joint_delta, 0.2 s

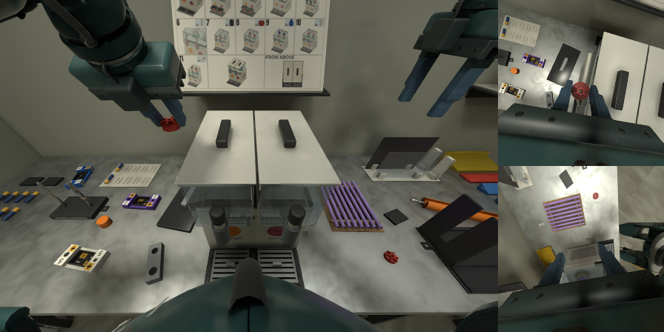R joints 138 54 -109 91 118 -111 127, 418 -315 421, 0 0 -100, -100 0 0, 63. L joints 117 43 -75 122 -84 102 -101, 397 144 398, 49 -1 -87, 1 -100 1, 32. Torso joints 385. Base. Head 0 41. Camera 113 0 532, 75 0 -66, 0 -100 0

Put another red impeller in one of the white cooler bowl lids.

R499501500500499501499500 L565425480496556488582468 B500500500 E500500
